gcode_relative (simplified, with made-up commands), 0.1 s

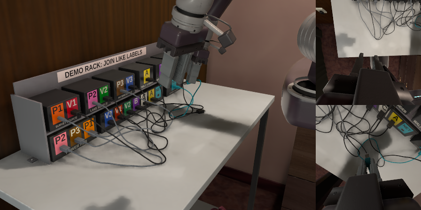R 514 -164 145, 14 17 -98, 73 -69 -1, 14. L 349 293 294, 29 -7 -95, -21 -98 1, 30. Base. Camera 42 852 490, 48 -79 -38, -85 -52 1

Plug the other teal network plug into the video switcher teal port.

T1 G91 G1 X15.3 Y-11.7 Z-8.4 A1.1 B-0.8 C-6.5 S0.3
T2 G91 G1 X-0.1 Y-0.3 Z0.1
